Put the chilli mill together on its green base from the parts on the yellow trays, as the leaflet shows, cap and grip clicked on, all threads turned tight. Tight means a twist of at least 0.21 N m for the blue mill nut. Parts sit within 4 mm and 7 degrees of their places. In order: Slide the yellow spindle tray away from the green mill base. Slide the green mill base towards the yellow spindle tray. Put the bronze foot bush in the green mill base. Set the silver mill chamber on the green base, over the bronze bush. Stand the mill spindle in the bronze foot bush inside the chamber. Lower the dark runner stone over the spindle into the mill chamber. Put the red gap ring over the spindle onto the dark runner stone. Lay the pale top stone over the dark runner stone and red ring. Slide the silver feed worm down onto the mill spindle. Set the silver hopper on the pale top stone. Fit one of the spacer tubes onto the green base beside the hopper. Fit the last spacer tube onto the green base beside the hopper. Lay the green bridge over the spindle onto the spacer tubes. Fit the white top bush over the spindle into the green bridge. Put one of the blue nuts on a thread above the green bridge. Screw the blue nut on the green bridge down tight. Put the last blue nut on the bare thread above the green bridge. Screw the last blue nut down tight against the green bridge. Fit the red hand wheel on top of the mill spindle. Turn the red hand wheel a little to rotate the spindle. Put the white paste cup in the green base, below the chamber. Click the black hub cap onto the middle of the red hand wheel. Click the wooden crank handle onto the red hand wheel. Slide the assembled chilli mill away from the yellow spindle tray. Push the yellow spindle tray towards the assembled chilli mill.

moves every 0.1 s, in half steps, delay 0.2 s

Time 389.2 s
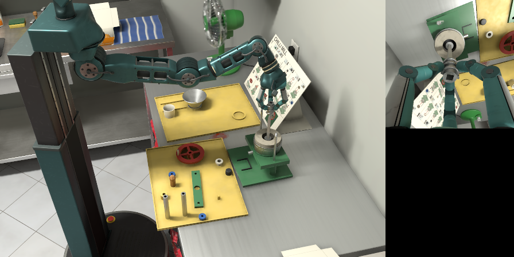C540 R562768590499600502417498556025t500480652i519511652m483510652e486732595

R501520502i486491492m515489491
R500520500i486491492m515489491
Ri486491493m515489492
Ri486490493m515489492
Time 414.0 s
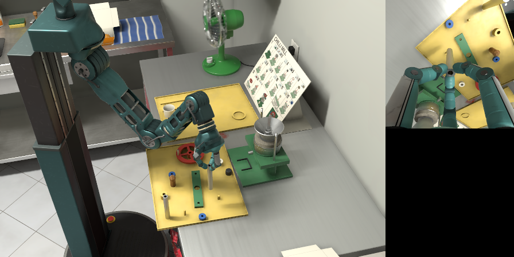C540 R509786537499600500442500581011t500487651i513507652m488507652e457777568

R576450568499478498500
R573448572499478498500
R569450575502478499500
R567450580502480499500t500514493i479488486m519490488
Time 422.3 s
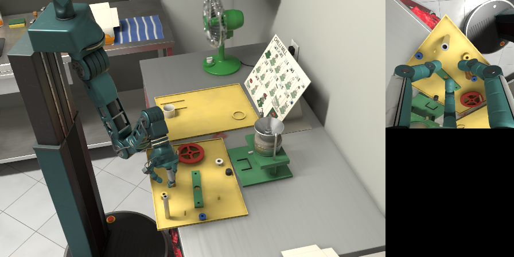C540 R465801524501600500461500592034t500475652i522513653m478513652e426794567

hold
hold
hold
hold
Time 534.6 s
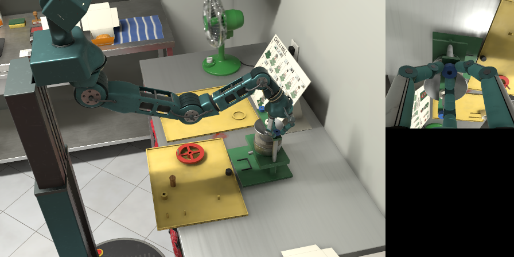C540 R567783572501600501401500515022t500480652i517510652m485509652e488748564

R500500500500506500500i483496493m516497493
R500500500500530500500i483496493m516497493
R500500500500556500500i483497493m516497493
R500500500500572502500i483497493m516497493
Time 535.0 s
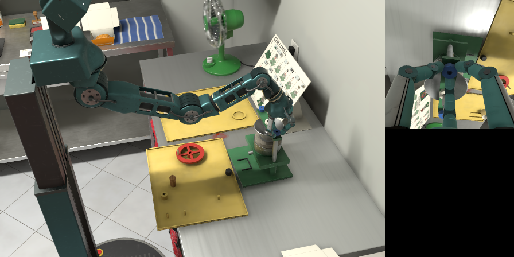C540 R567783572501600501402501519022t500480652i516509652m485509652e488748564

R500500500500574502500i483497493m516497493
R500500500500570500500i482496492m516497493
R498500500500568500500i485495493m514496494
R498500500500548500500t500503498i493499497m507499497
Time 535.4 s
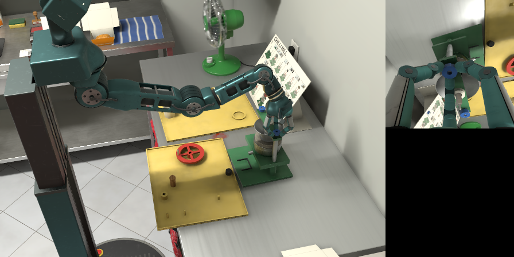C540 R567784572500600501422500563022t500480652i516509652m485509652e490739568

R498500500500522500500t500499500i501500500m500500499
Rm499500500
Rt500499500i502501500m499501500
Rt500498500i502501500m499501500
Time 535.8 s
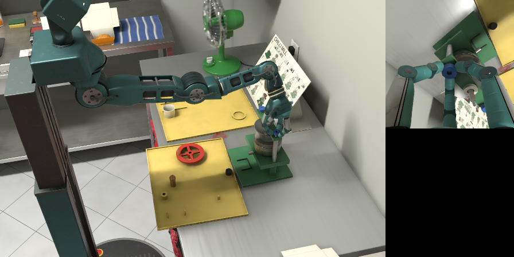C540 R567784572501600501443500582024t500478652i517510652m483510652e492731570

Rt500496500i504502500m497502500
R500500502t500493500i506504500m492504499
Rt500495500
Rt500498500m496502500
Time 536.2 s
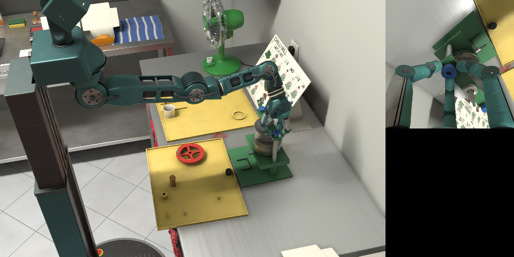C540 R566784572501600501442500582033t500474652i521512652m479512652e492731570

hold
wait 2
R496500498 B502500500
R490500498 B505500500
R488502496 B507500500
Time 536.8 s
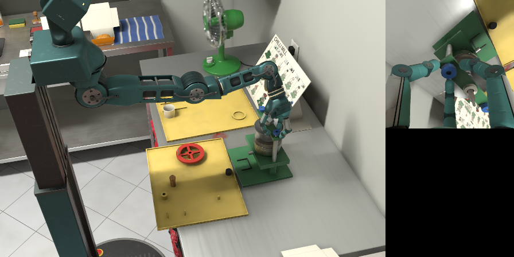C540 R567784572501600501442500582040t500472652i524514652m475514652e492732570

R490502498 B506500500
B504500500
hold
hold
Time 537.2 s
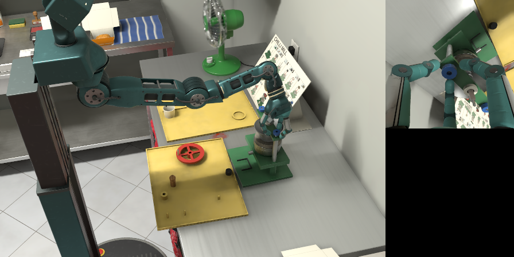C540 R567784572501600501443500582040t500472652i524514652m476514652e493738570

hold
hold
hold
R502502500500488500500
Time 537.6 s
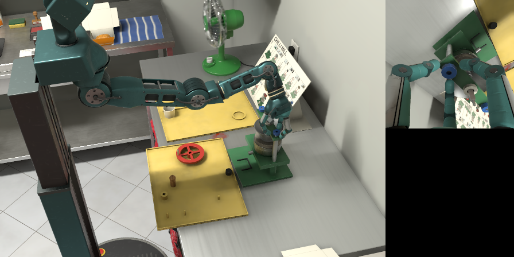C540 R567783572501600501442500582040t500472652i524514652m476514652e493737570

R502500500498476500500
R500500498498472502500
R500498498498472502500
R500500498500470500500
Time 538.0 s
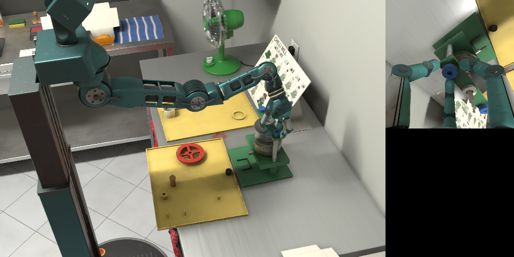C540 R567784572501600500434500575040t500472652i524514652m476514652e492740570

R502500498500472500500
R502502498500482500500
hold
hold
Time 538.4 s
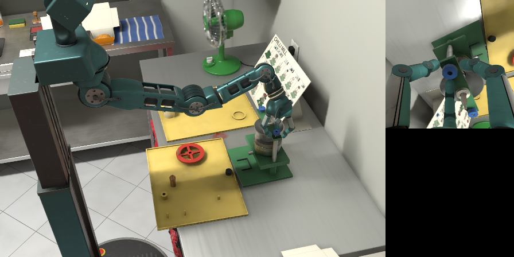C540 R567784572500600500421500561040t500472652i524514652m476514652e491744568

hold
R500500502500512500500
R502500498500522500500
R520498482
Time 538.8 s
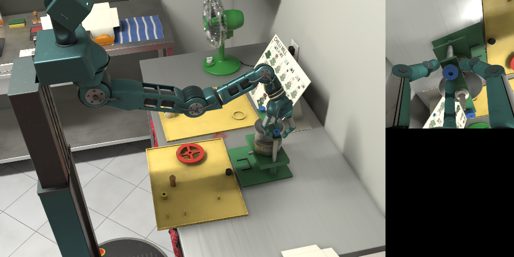C540 R567784572500600500420500560040t500472652i524514652m476514652e491744568

R534498470500506500500
R522498494
R498500532
R484500556
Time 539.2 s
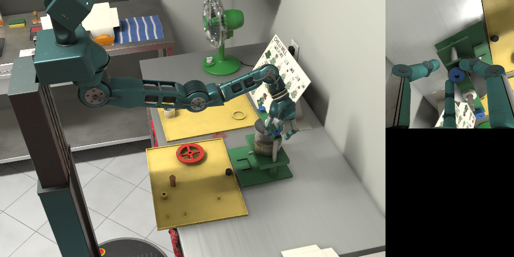C540 R571783568500600500426500568040t500472652i524514652m476514652e494734567

R480500558
R474500526i496497499
R468502484
R462502456
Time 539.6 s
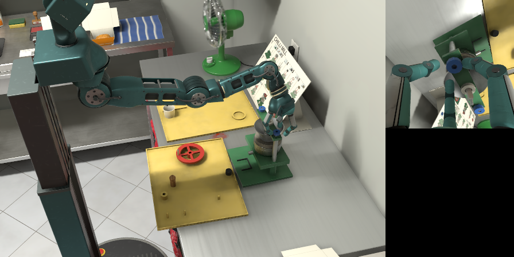C540 R568783577500600500426500567041t500472652i526515653m476514652e492739572

R462502450
R492502464t500504500
R532498482
R556498490
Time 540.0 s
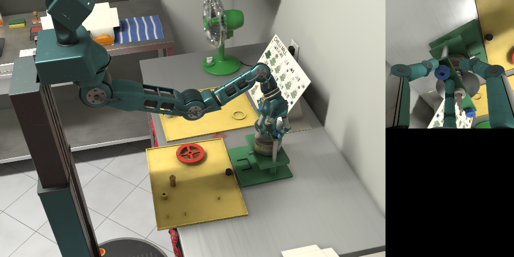C540 R562784570501600500426500567040t500471652i524514653m476514652e489750568

R560500490t500499500
R534500508t500499500m504498499
R502498534
R482498556m501500500
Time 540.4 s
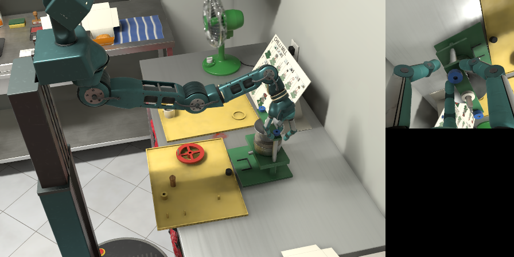C540 R572784568499600500426500567040t500472653i524514653m475515653e495734567

R478498562
R474500534
R468502488
R462504456
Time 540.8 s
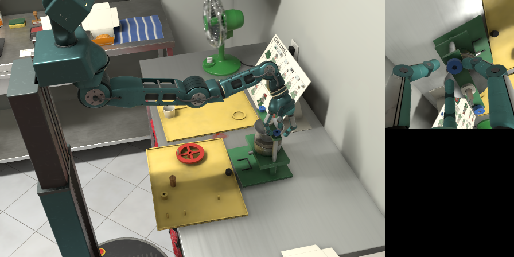C540 R568783577500600500426500567041t500472653i526515653m476514653e492738572

R464502446
R490502460t500505499
R530496480t500502499
R556498490
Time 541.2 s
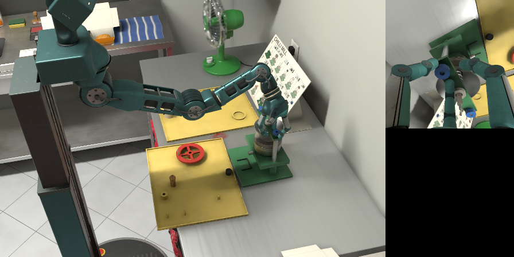C540 R562784570501600500426500567040t500471653i524514653m476514653e489750568

R562500490
R534502508m504498498
R502500534m501499499
R482498556
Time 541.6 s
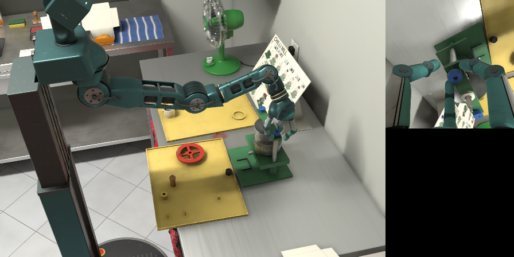C540 R571784568499600500426500567040t500472652i524514653m475514653e494734567

R478498562
R474500534
R468502490
R464504456
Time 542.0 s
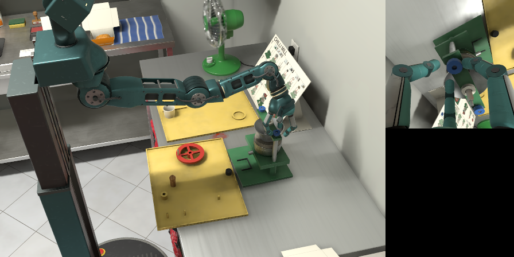C540 R568783577500600500426500567040t500472652i526515653m476514652e492738572

R464502444t500501500
R490502458t500504499
R528496480
R554498490
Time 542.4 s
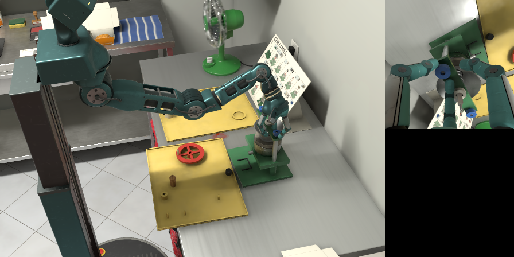C540 R562784570500600500426500567040t500471653i524514653m476514652e489750568

R560500492
R536502508m504498499
R504498532
R482498552
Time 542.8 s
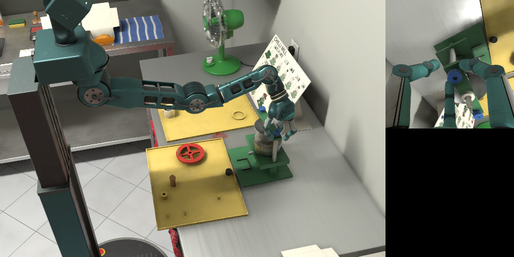C540 R571784569499600500426500567040t500472652i524514653m475514652e494734567

R478498564
R476500538
R470502494
R462504458
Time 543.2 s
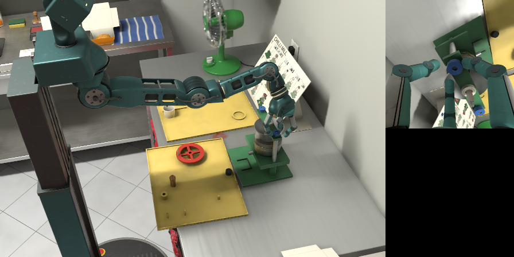C540 R568784577500600500426500567040t500472652i526515653m476514652e492738572

R462502446
R486502456
R526496478
R554496490
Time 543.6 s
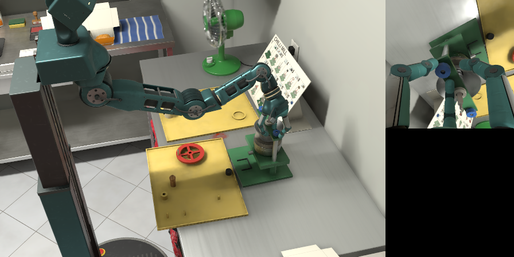C540 R563784572500600500426500567041t500470653i524514653m476514652e489749569

R562500490
R538502504
R506500530
R484498552
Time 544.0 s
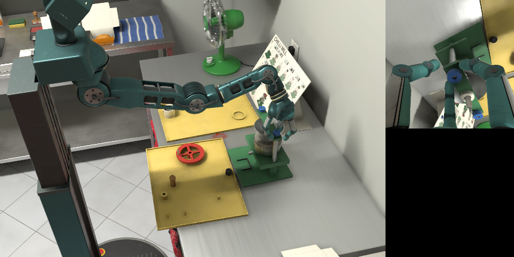C540 R571784568499600500426500567040t500472652i524514653m475514652e494734567

R478498564
R476498542
R470502498
R464504460
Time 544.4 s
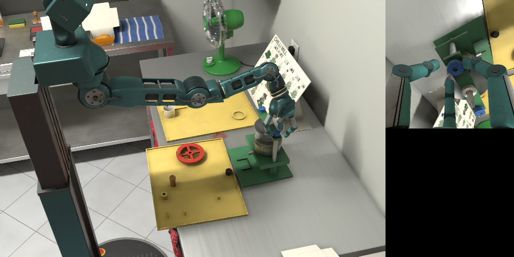C540 R568784577500600500426500567041t500472652i526515653m476514652e492738572

R462502446
R482502454
R522498476
R552498490
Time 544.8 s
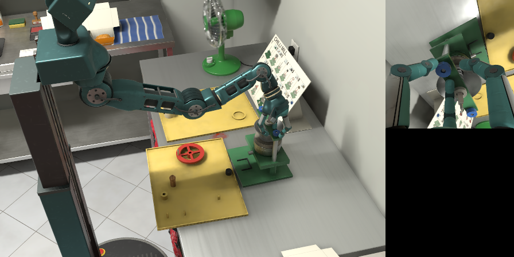C540 R562785570500600500426500567040t500471652i524514653m476514652e489750568

R562500490
R542502504
R508500528
R486498550
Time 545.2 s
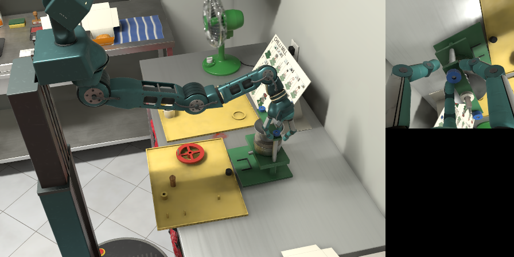C540 R571784568499600500426500567040t500472652i524514653m475514652e494734567

R480496564
R476498544
R470502502i495497498
R464504464i499499499
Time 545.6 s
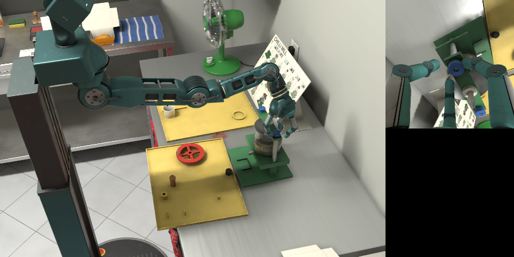C540 R569784577500600500426500567041t500472652i526515653m476514652e492737572

R462502448
R482502462
R522498496i501500501
R538496516
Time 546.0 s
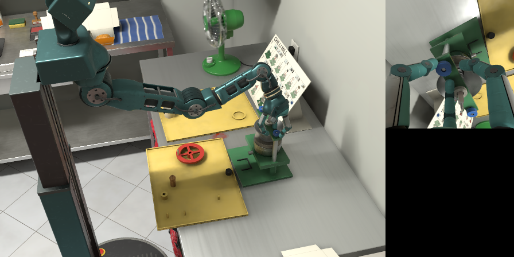C540 R563785571500600500426500567040t500471652i524514652m476514652e489750568

hold
hold
hold
hold
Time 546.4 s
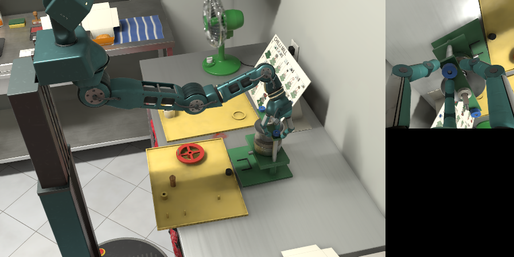C540 R567785573500600500426500567040t500472652i525514653m476514652e492742569

hold
hold
hold
R500500502
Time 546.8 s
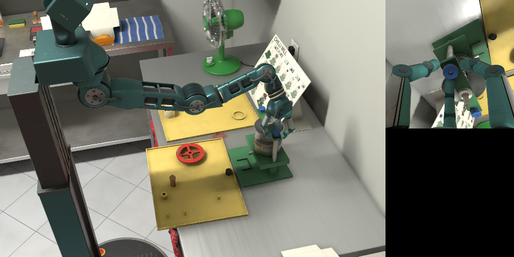C540 R567784572500600500426500568040t500472652i525514653m476514652e492742569

hold
hold
hold
R520500482
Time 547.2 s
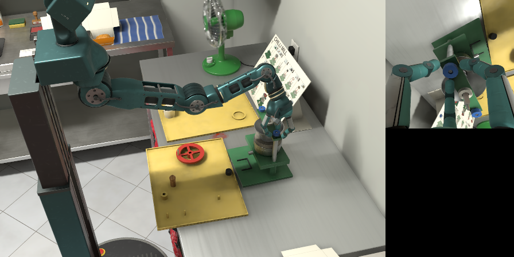C540 R567784572500600500426500568040t500472652i525514653m476514652e492742569

R536500470
R524498492
R500498530
R484500554
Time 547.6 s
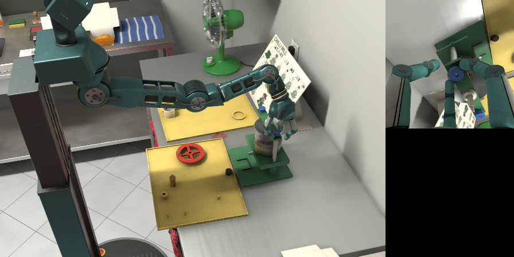C540 R571784569500600500426500568040t500472652i525514653m476514652e494734567

R480500558i498499499
R474500528i495497498
R468500486
R462502456
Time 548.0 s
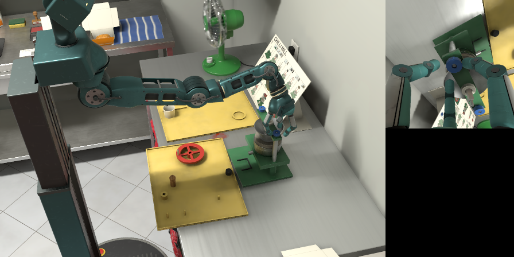C540 R568784578500600500426500567041t500472652i526515653m476514652e492739572

R462502448t500501500
R490502462t500504499
R530498480i500500501
R556498490
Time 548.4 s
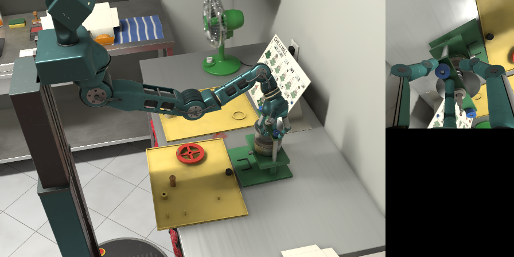C540 R562784570501600500426500567040t500471653i524514652m476514652e489750568

R558500492m502499500
R532500510
R502498534
R482498554i500500499
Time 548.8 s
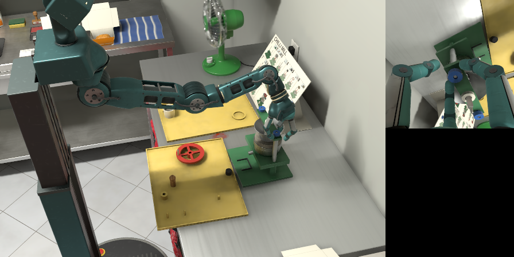C540 R571784569499600500426500567040t500472652i524514653m475514653e494734567

R478498562
R474500532i495497498
R470502488i498499499
R464504456
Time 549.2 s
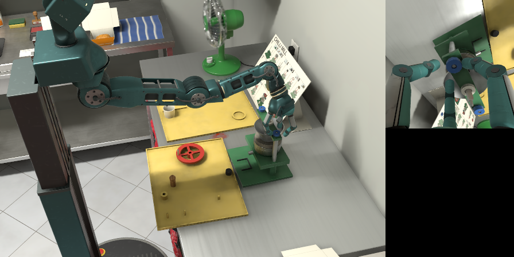C540 R568784578500600500426500567041t500472652i526515653m475514653e492739572

R462502446t500501500
R488502458t500504499
R528496480
R554498490
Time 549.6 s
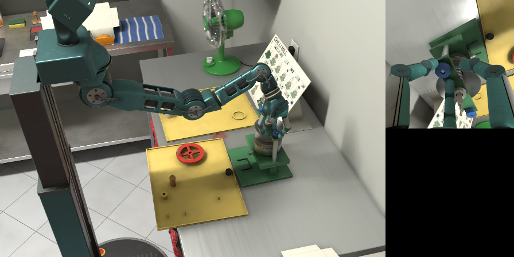C540 R562785570500600500426500567040t500471653i524514652m475514653e489750568

R558502490
R524502504
R482498524
R468498526
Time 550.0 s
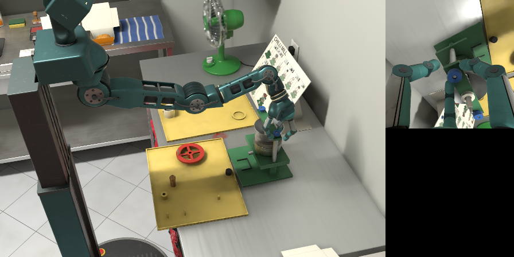C540 R571784569499600500426500567040t500472652i524514652m475515653e494736567

R480496516
hold
hold
hold
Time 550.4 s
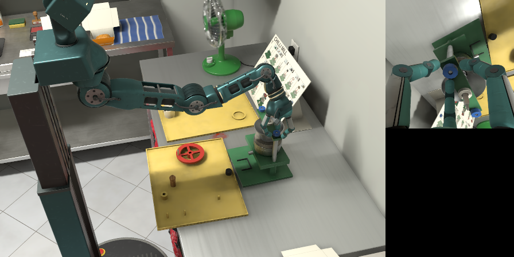C540 R567784572501600500426500568040t500472652i524514652m475514653e491742569

R502500498
R508500492
R528500476
R532500478
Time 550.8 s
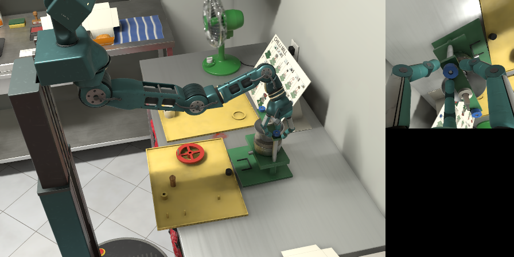C540 R567784572500600500426500567040t500472652i524514652m475514653e492741569

R514498510
R494500542
R484500560i499500500
R478500550
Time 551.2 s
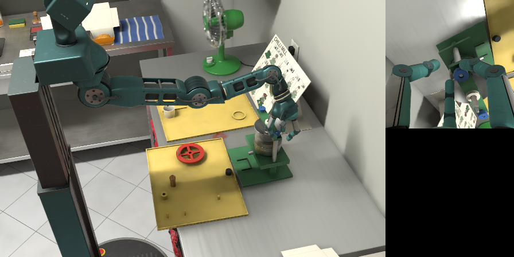C540 R571784570500600500426500568042t500472652i527515653m475514653e494734569

R470500512i494496499
R464502472i497499500
R460502452i499500500
R472502452
